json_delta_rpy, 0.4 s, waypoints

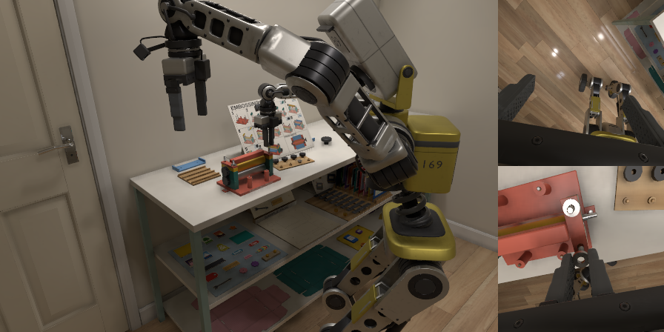R 438 -365 154, -1 0 -100, -59 -81 0, 18. L 458 316 442, 0 0 -100, 0 -100 0, 110. Base. Camera 157 985 622, 24 -89 -38, -97 -25 -5

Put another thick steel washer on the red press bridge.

{"right": {"position": {"x": 0.5, "y": -0.6, "z": -5.1}, "rotation": {"roll": 0.2, "pitch": -0.5, "yaw": 0.0}, "grip": 0.09}, "left": {"position": {"x": 0.0, "y": 0.1, "z": -0.1}}}
